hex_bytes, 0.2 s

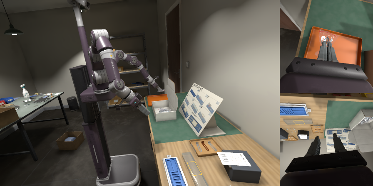R -5 343 682, 59 79 17, -28 0 96, 44. L 196 500 1519, 65 76 3, 4 1 -100, 7. Base. Camera 618, -4 32 95, 99 11 0

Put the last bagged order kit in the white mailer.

8067F87FE80080080089680A8517BF800800800EB9800800800
